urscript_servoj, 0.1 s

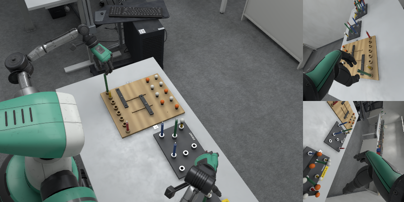R joints -2 114 39 103 121 -64 -57, 540 -309 329, 46 -27 -84, 31 94 -13, 96, tips 15 -12 123, 21 106 124, 4 106 125, -13 107 122, -28 104 102. L joints 84 97 -59 94 126 -83 -62, 434 459 180, 0 0 -100, -49 87 0, 32, tips 15 -23 124, 24 -71 126, 6 -70 125, -10 -40 66, -21 -39 59. Torso joints 152. Base. Camera 180 -571 1211, 29 56 -78, 89 -45 1
servoj([-0.0269, 1.9874, 0.6844, 1.7940, 2.1140, -1.1086, -0.9938]) # right
rq_move(0) # right
set_thumb([0.015, -0.012, 0.123]) # right
set_index([0.021, 0.106, 0.124]) # right
set_middle([0.004, 0.106, 0.125]) # right
set_ring([-0.013, 0.107, 0.122]) # right
set_little([-0.028, 0.104, 0.102]) # right
servoj([1.4677, 1.6994, -1.0355, 1.6406, 2.1984, -1.4433, -1.0786]) # left
rq_move(170) # left
set_thumb([0.015, -0.023, 0.124]) # left
set_index([0.024, -0.071, 0.126]) # left
set_middle([0.006, -0.070, 0.125]) # left
set_ring([-0.010, -0.040, 0.066]) # left
set_little([-0.021, -0.039, 0.059]) # left
set_torso([0.152])
set_base([0.000, 0.000, 0.0000])

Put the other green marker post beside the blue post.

servoj([-0.0279, 1.9884, 0.6844, 1.7935, 2.1143, -1.1080, -0.9940]) # right
servoj([1.4552, 1.7043, -1.0527, 1.6460, 2.2018, -1.4186, -1.0944]) # left
rq_move(184) # left
set_thumb([0.015, -0.027, 0.125]) # left
set_index([0.024, -0.064, 0.126]) # left
set_middle([0.006, -0.065, 0.125]) # left
set_base([0.000, 0.000, -0.0001])
